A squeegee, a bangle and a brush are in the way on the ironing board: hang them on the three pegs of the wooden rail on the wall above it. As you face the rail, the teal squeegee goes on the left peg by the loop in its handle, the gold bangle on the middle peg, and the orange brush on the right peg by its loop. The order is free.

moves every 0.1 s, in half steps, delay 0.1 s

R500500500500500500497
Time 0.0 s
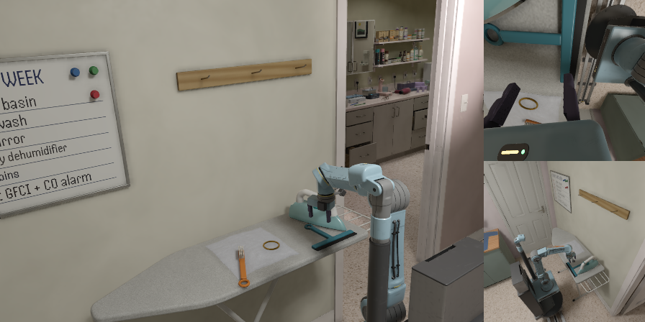C517 R577677600506600507574500433072e606620523

R488504499500506500500
R469508496497516499493
R460510496497526499500
R466508495496534497496
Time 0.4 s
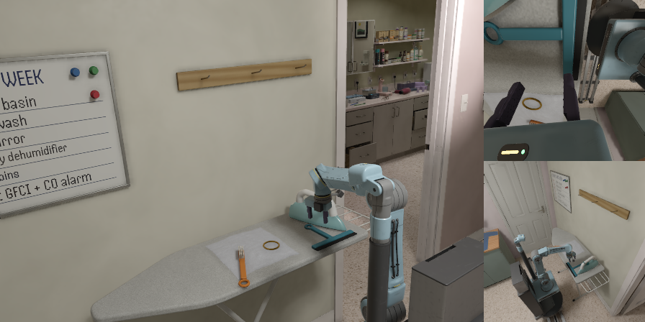C517 R572678600507600506569499427064e605620524

R475504495496538497500
R478506498496538497497
R481504499497538499500
R483504498496538500497
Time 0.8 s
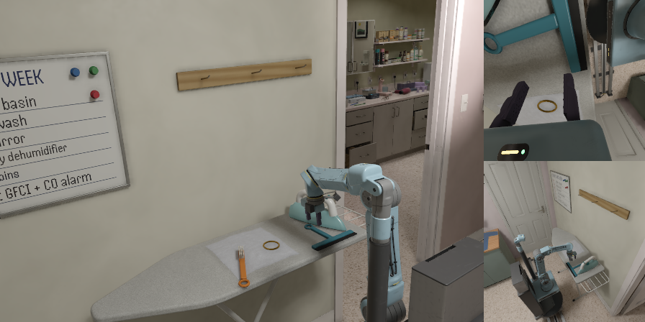C517 R566679599510599500542496409057e601621530

R482504496495536498500
R482504496496536497497
R485504497496538497500
R486504499496538497496
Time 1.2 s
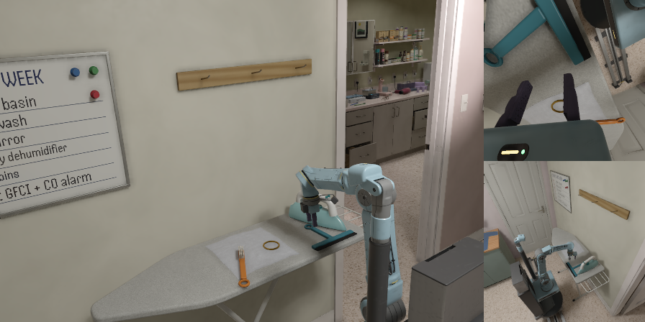C517 R563680598511599494515492401051e599621533

R484504499497538499500
R485504497496538500500
R485504497495536498497
R483504498496536497494
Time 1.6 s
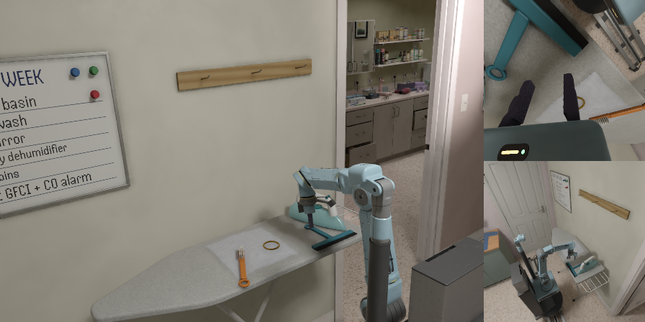C517 R560681598509599489489490401045e598621535

R483504498496538497500
R485504497496538497497
R483504498495538498500
R483502498497538499497
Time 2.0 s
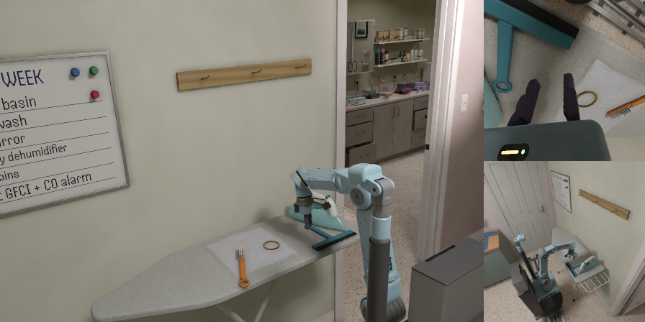C517 R556682597507598483461487409038e596622538

R483504498497538499500
R483504498496538497497
R484504499495536498500
R483504498495536498497
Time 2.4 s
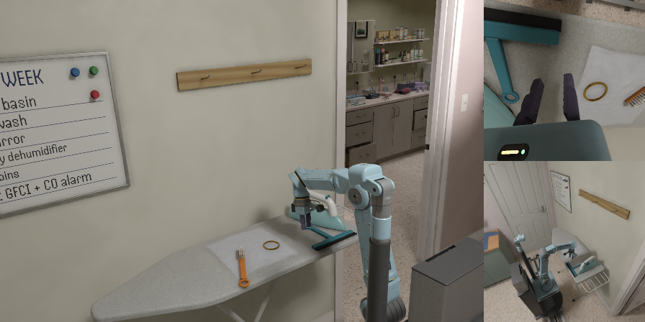C517 R552683597503598479437486424032e594622540

R483502498496538497500
R483504498496538497497
R483504498497538499500
R483504498497538499497
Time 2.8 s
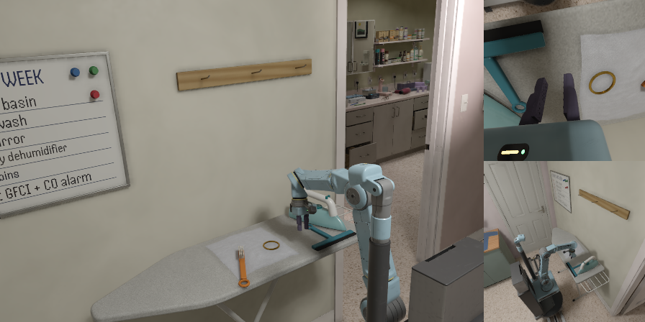C517 R548683596497597476416485448026e593623541

R483504498495538498500
R484504499495536498500
R482504500496536497500
R481502499496538497500
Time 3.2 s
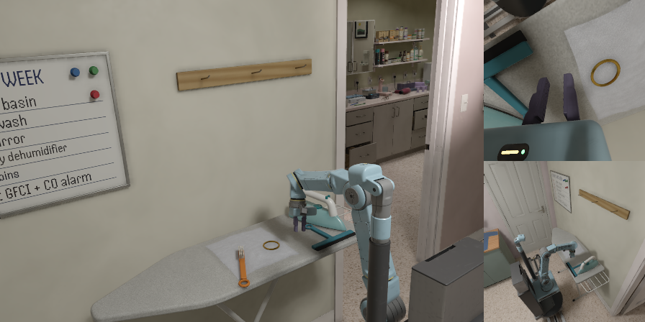C517 R545684596492596475405484471023e592623542

R483502498497538499500
R484504499497538499497
R484504499496538497500
R482504500495536498500
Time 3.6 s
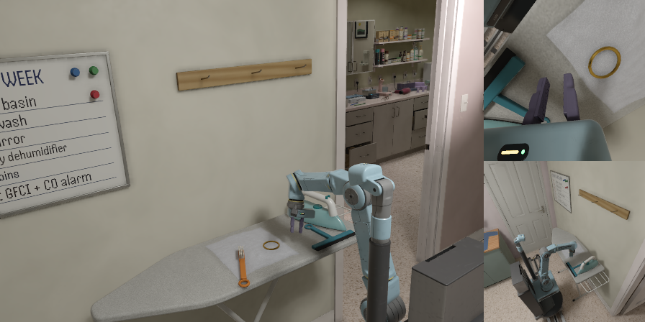C517 R541685596486596475401485500021e592623542

R483504498496536500500
R484504499496538497500
R484504499496538497500
R482504500497538499500
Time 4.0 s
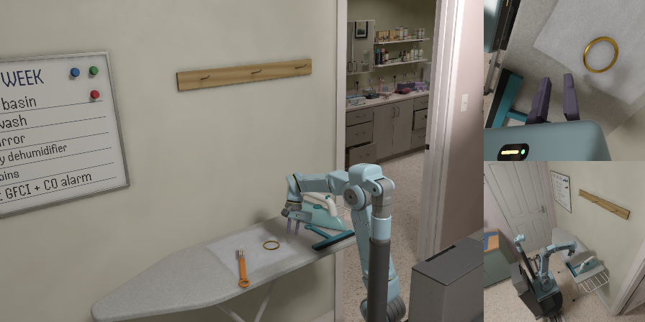C517 R537686596480595477406488532020e591623541

R484504499497538499500
R484504499496538497500
R482504500496536497500
R481504499495536498500
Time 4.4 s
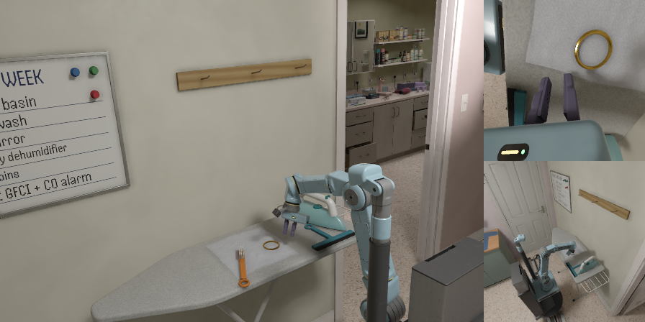C517 R533687596476595481417490555020e591623541

R484504499496538500500
R485506501497538499500
R484504499496538497500
R484504499496538497500
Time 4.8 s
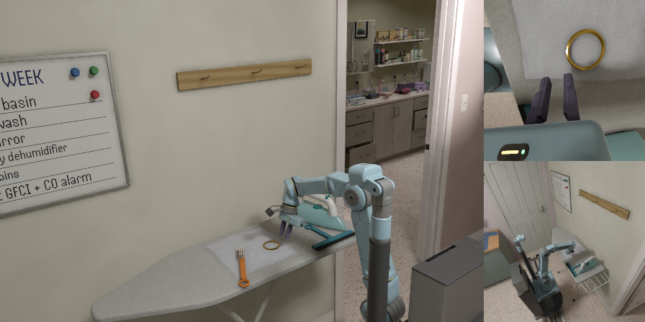C517 R529688596471595486439493579020e591623539

R484506499496538497500
R482506500496538497500
R480506501497538499500
R479506500497536499500
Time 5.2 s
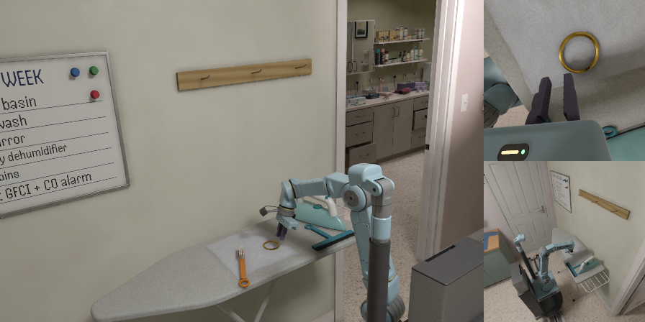C517 R526689596470595491460496592020e590623539

R478508500496536500500
R473512501495536498500
R470520498496530497500
R467528497499522498500
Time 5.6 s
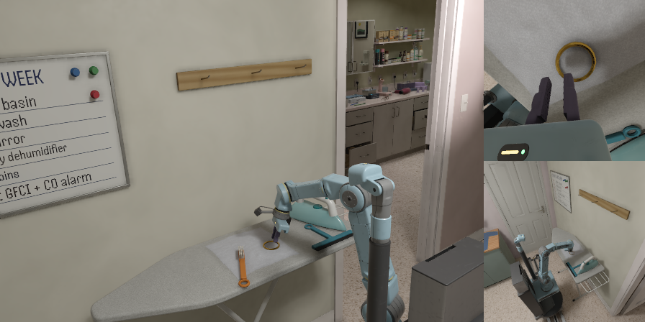C517 R520692596470595497489500599020e587623539

R476524497500512500500
R488512499
hold
hold
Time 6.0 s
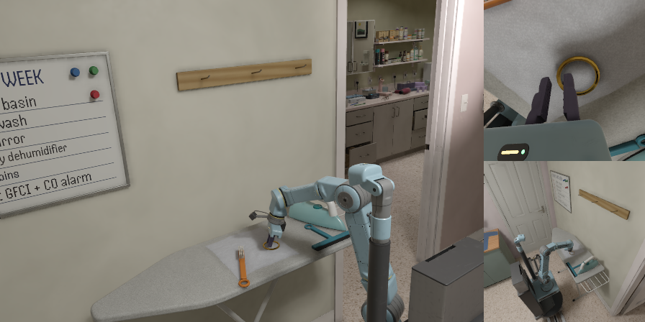C517 R516695596470595498494500600020e585624540

hold
R504500498
R507504496
R509504495
R509506495
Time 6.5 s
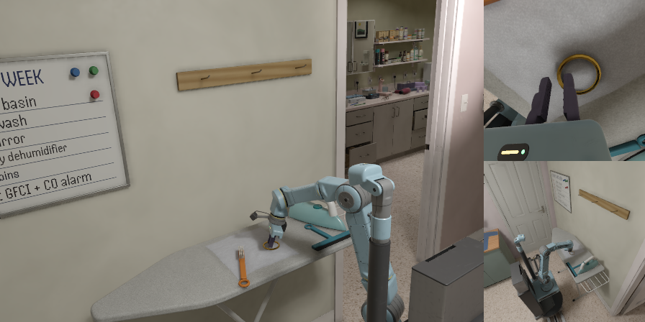C517 R517696595469595498494500600020e586624539

R509506495
R510506497
R508506498
R504508498
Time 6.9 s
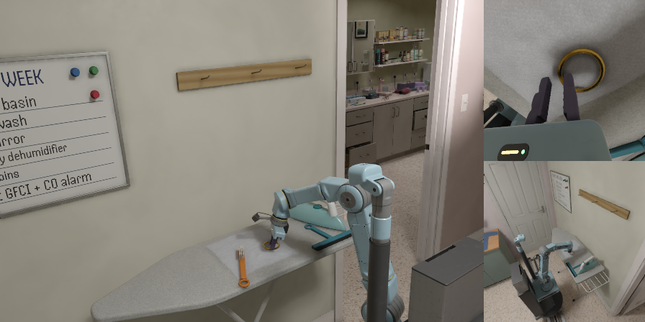C517 R519697594469595498494500600020e586623539

R501510497
R499512498
R500512500
R500512500
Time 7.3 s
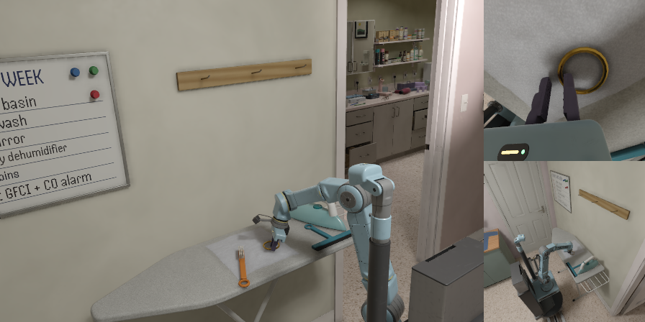C517 R519699594470595498494500600020e586623539

R500510500
R500510500
R500500500
hold
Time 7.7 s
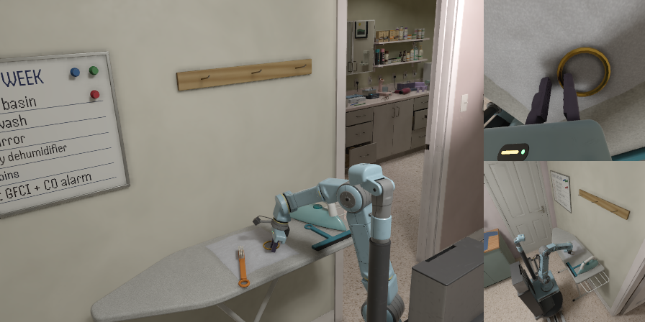C517 R519700594469595498494500600020e586624539

hold
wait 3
R500500500500500500480
hold
hold
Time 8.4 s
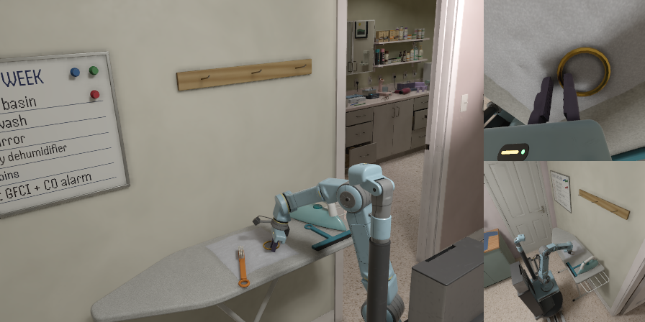C517 R519700594469595498494500600008e586624539

hold
hold
hold
R500498500
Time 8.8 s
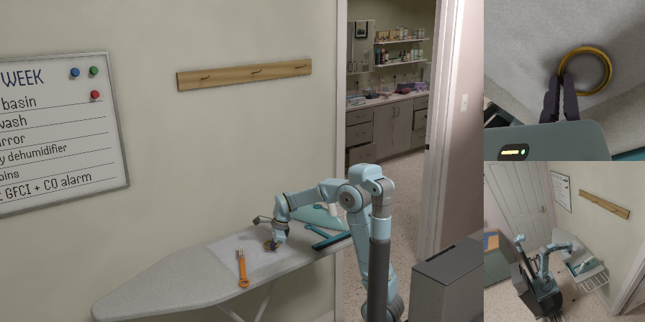C517 R519700594469595498494500600006e586624539

R500486500
R500476500
R500482500
hold
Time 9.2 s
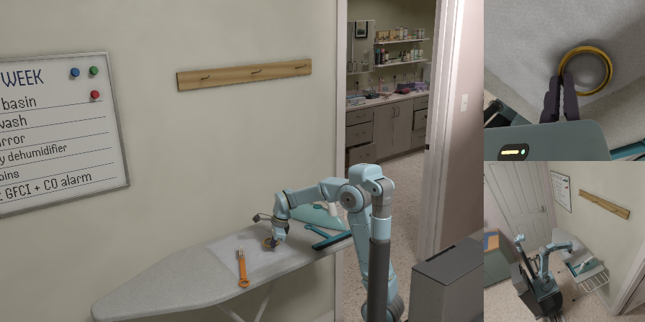C517 R519697594469595498494500600006e587623539

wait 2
R500494500
R500484500e500484500
R500472500e500470500
R500464500e500462500
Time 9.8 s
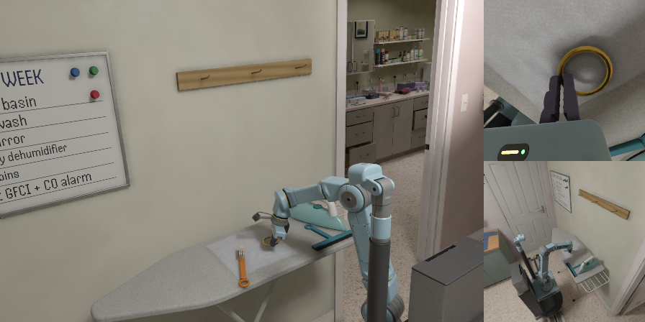C517 R519695594470595498494500600006e587622538

R500456500e502460499
R500448500e502458499
R500454500e502460499
R500458500e500460500
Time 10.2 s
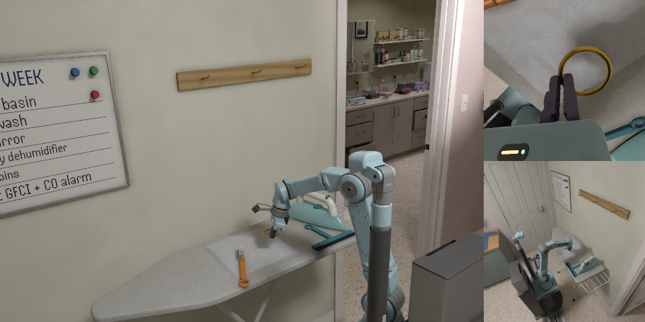C517 R520686594470595498494500600006e587613538

R500460500e500460500
R500460500e500460500
R500462500e498460501
R500462500e500460500
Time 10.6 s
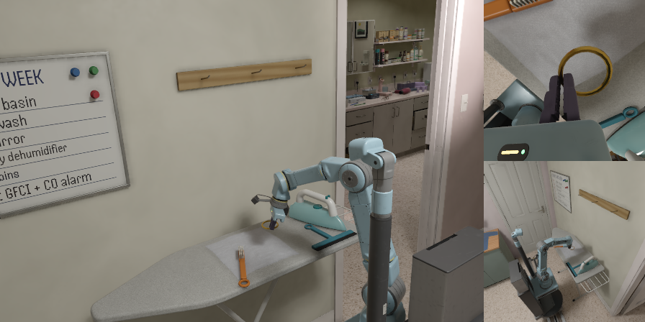C517 R520676594469595498494500600006e587605538

R500462500e498460501
R500460500e500460500
R500460500e500460500
R500460500e500460500
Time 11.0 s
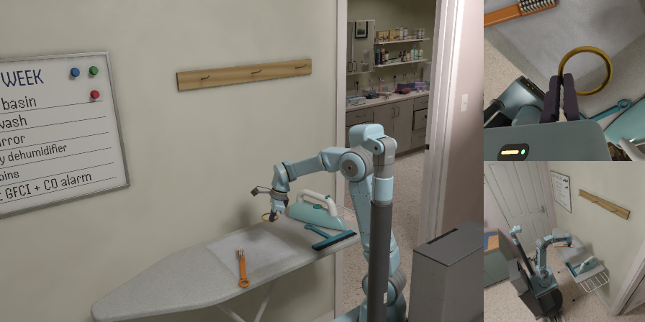C517 R519668594470595498494500600006e587596538

R500460500e500460500
R500460500e500460500
R500460500e500460500
R500460500e500460500
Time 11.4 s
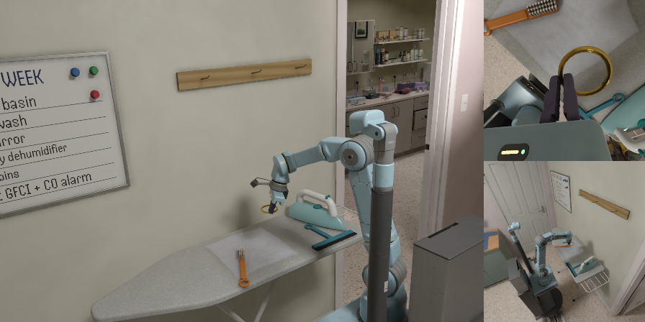C517 R520659594470595498494500600006e587587538

R500462500e500460500
R500466500e498460501
R500474500e496460502
R500484500e496474502
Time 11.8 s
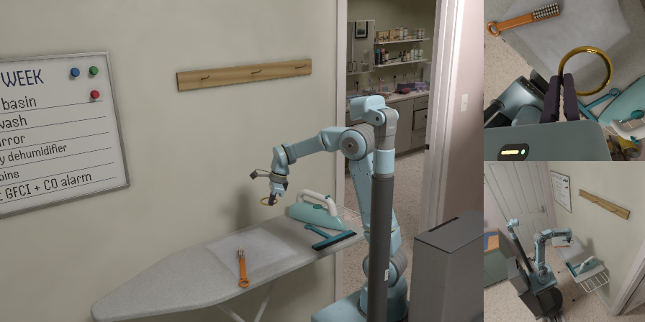C517 R519650594469595498494500600006e587576538

hold
R500498500
hold
hold
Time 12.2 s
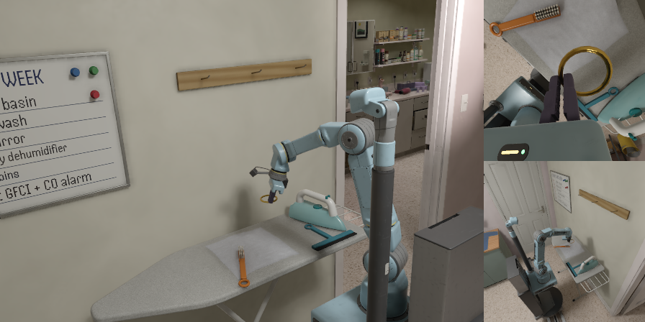C517 R519649594470595498494500600006e587575538

hold
R502468512
R504436525
R506412533505500504500
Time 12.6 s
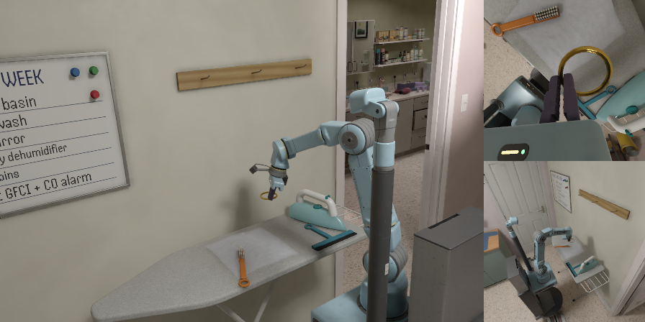C517 R520642597469595498494500600006e587575539

R506404537511500508500
R504404538518502513500
R502412538525502518500
R503420535530502523500
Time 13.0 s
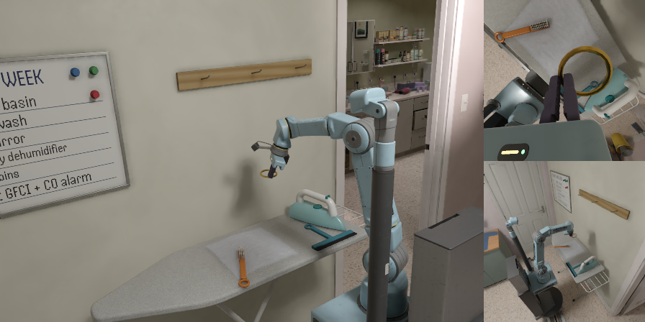C517 R521624604463592508495490599006e590574537

R502426530533502523500
R500428530532502522500
R500428530530502523500
R502430529530502523500
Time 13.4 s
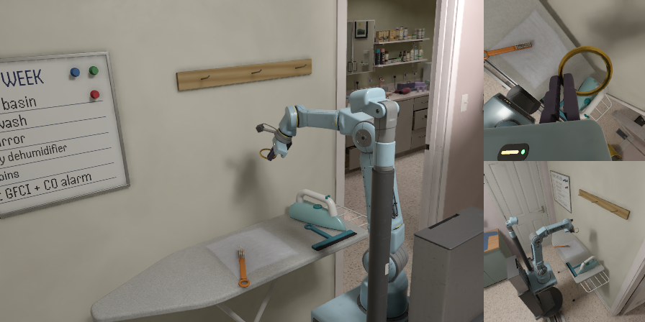C517 R521607611448580529500466594006e596573533

R502432529530502523500
R502428529530502523500
R503428528530500523500
R503428528532500522500
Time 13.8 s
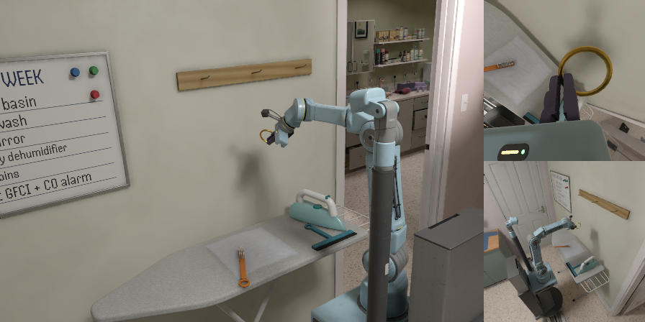C517 R522592617437562546509447584006e601572529

R503428528532502522500
R502428529530502523500
R503426528530502523500
R503428528530502523500
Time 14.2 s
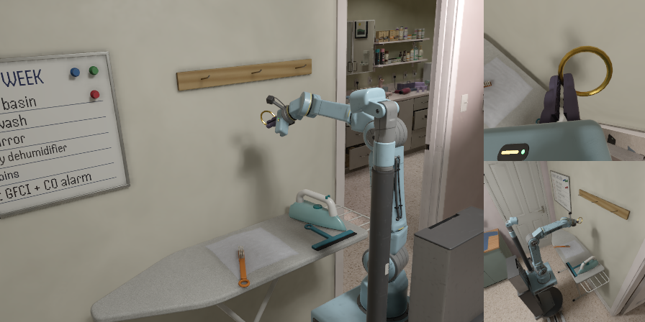C517 R523576623429539559520431570006e603572527

R502428526530502523500
R502432526530502523500
R502436526529502521500
R500440525525502518500
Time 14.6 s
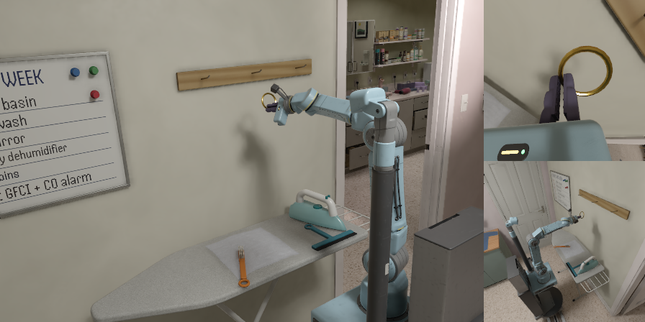C517 R523559630425510566534421550006e603572529

R498440526523500517500
R495438530523500517500
R492428540523502517500
R488422549519502515500
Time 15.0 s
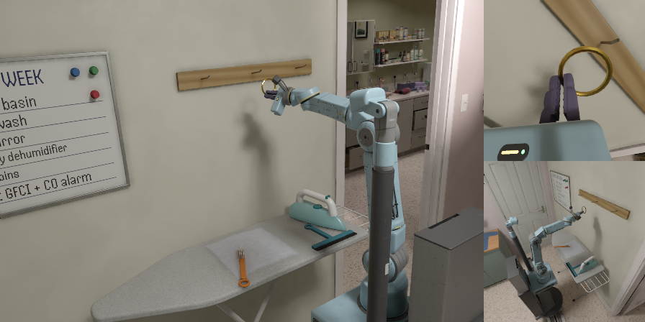C517 R523547635426491566544418538006e599572532

R481434550512500510500
R480454540
R487476523503500501500
hold
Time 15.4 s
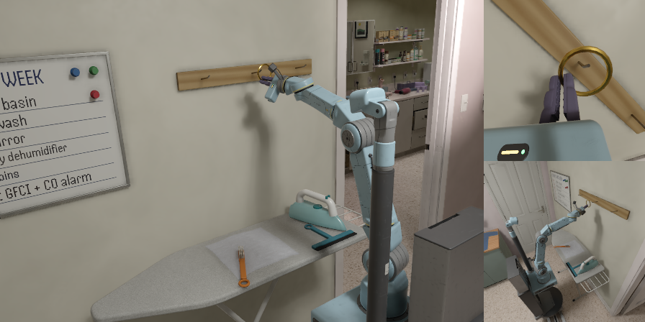C517 R519535644427482566548418531006e590575543

hold
hold
R493504517
R488506533
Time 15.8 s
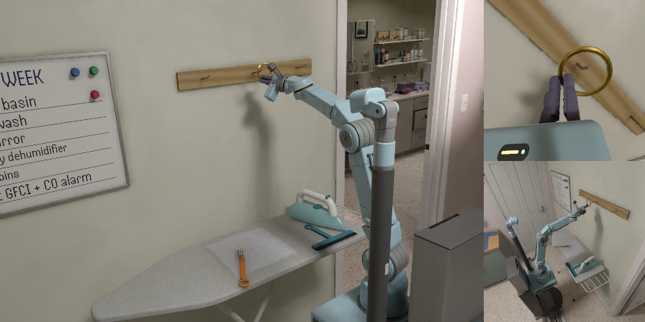C517 R519534645427482566548418531006e589576544

R483512545
R483512545e465520541
R481514542
R477518537
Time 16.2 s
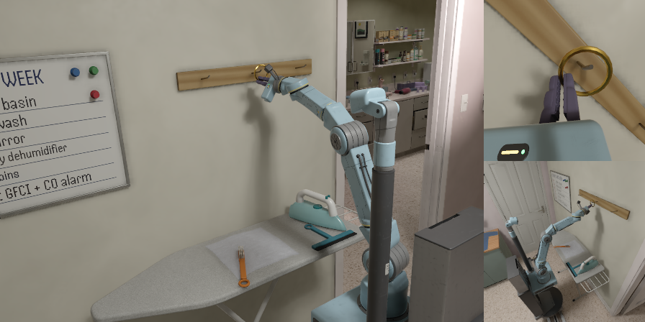C517 R515537655427482566548418531006e581580554

R482518530501500502500
R485516524
R491514516
R496512509
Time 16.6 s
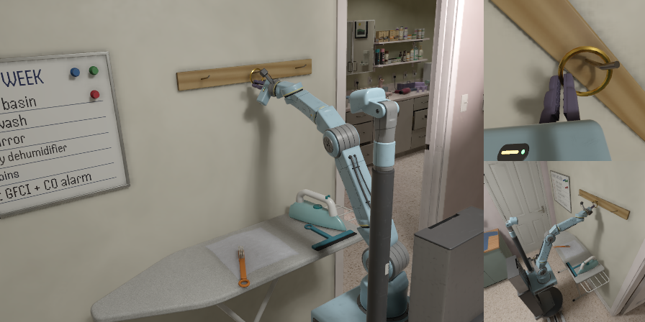C517 R511540660427481566548418531006e578583559

R499508503
R498504501
hold
hold
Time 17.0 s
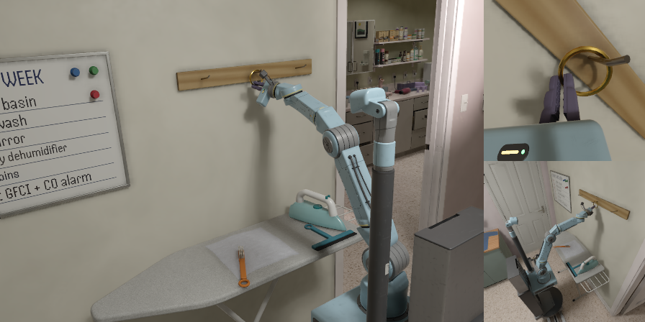C517 R511541661427481566549418530006e578583559

R498502501497500499516
hold
R498502501500500500500
hold
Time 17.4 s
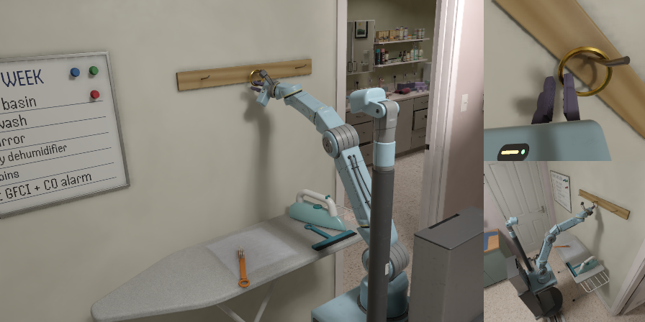C517 R511541661427481566549418531020e578583559

hold
hold
R501500502
R505494504
R506492503
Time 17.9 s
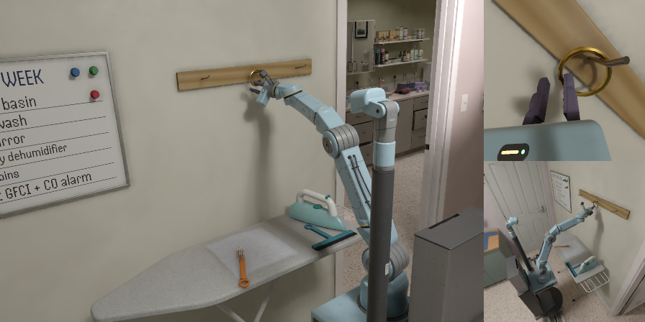C517 R511541661427481566549418531022e578583560

hold
hold
hold
hold
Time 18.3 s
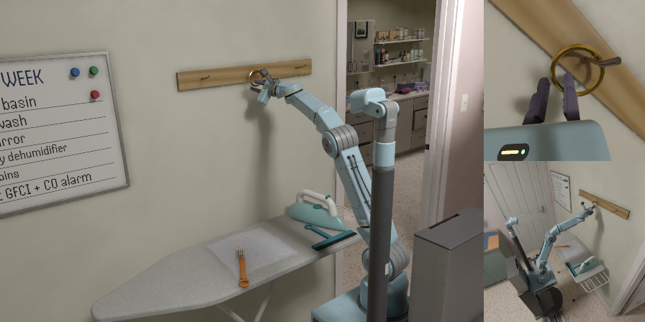C517 R512540662427481566549418531022e578584560

hold
hold
hold
R509500491
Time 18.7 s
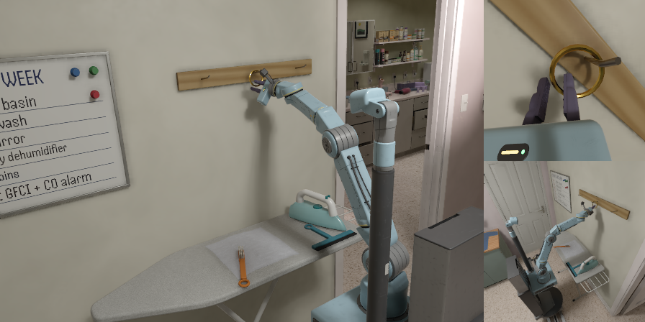C517 R512540662427481566549418531022e578583560

R520502478
R538508460
R547520448497500499500
R559542444492504497500
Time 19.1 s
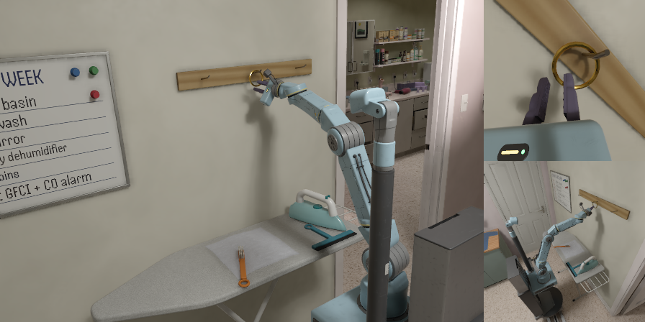C517 R518542656427481566549418531022e586578550

R562564449487508498503
R561582466480510497500
R555592480473512496500
R545594492469516496500
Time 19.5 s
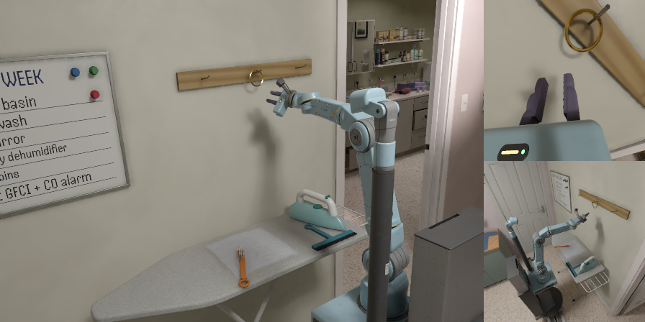C517 R530554647430488571550421536025e596573537

R538594496466516495503
R535594502464516496500
R535592506466518495500
R531588507469516496500
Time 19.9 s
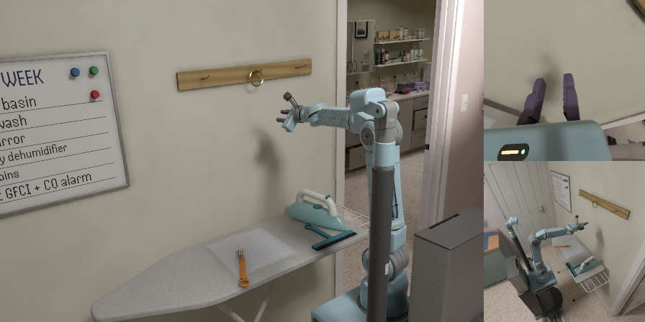C517 R539574646439509579553430549028e602572531

R528584506471516497500
R531584507470516498500
R530584505469514496503
R531588504469516496504
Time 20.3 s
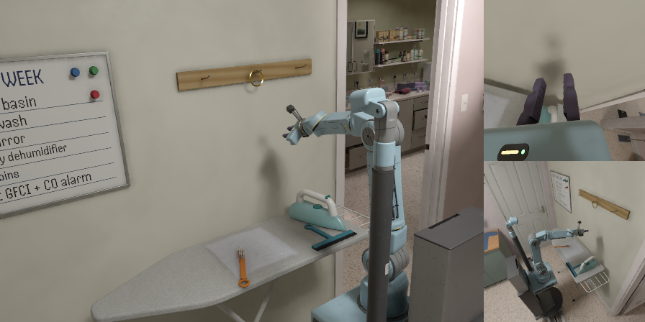C517 R545593647449528581557441557028e602572531

R531592504467516497500
R532596501465516498500
R530598498464518496500
R530594493466518495500
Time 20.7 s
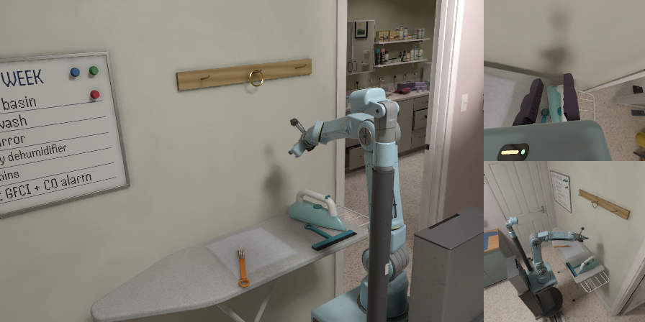C517 R552613647459549577563454563032e600572534

R529594491466516495500
R530594489466516495500
R528594485466518495500
R526592480467518497500
